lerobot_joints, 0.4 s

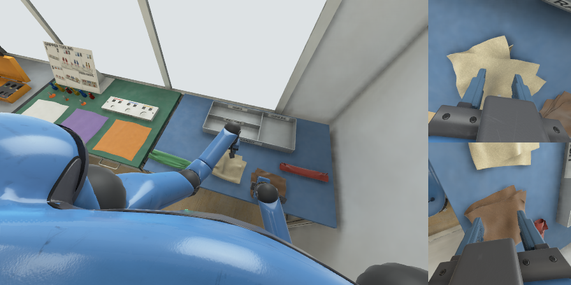R joints -25 -21 118 -10 -74 -65, 378 -122 98, 42 0 -91, 91 0 42, 60. L joints -18 20 71 0 -91 25, 532 66 66, 0 0 -100, 12 -99 0, 48. Torso joints 808. Base. Camera 95 20 897, 49 15 -86, 29 -96 0
{"right_j1.pos": -24.6, "right_j2.pos": -21.1, "right_j3.pos": 117.9, "right_j4.pos": -10.5, "right_j5.pos": -73.9, "right_j6.pos": -64.5, "right_grip.pos": 64, "left_j1.pos": -18.4, "left_j2.pos": 19.8, "left_j3.pos": 70.8, "left_j4.pos": -0.2, "left_j5.pos": -90.5, "left_j6.pos": 25.4, "left_grip.pos": 51, "t1.pos": 807.5, "forward.pos": 0.0, "left.pos": 0.0, "turn_left.pos": 0.0}

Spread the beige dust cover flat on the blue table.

{"right_j1.pos": -24.7, "right_j2.pos": -21.1, "right_j3.pos": 117.9, "right_j4.pos": -10.5, "right_j5.pos": -73.9, "right_j6.pos": -64.5, "right_grip.pos": 64, "left_j1.pos": -22.1, "left_j2.pos": 24.5, "left_j3.pos": 62.3, "left_j4.pos": 0.1, "left_j5.pos": -86.4, "left_j6.pos": 26.4, "left_grip.pos": 51, "t1.pos": 807.5, "forward.pos": 0.0, "left.pos": 0.0, "turn_left.pos": 0.0}
